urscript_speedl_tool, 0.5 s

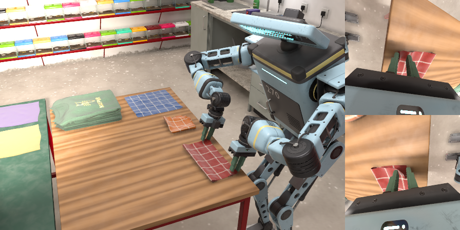R 146 887 1293, -31 94 -13, 86 34 38, 21. L 251 888 1067, -29 95 -13, -87 -32 -38, 21. Base. Camera 1693, -1 50 86, 100 2 0

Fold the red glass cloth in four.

speedl(in_tool([0.000, 0.040, -0.006, -0.52, 0.00, 0.00]), a=5) # right
rq_move(205) # right
speedl(in_tool([-0.001, -0.039, -0.006, 0.53, 0.00, 0.00]), a=5) # left
rq_move(206) # left
set_base([0.000, 0.000, 0.000])
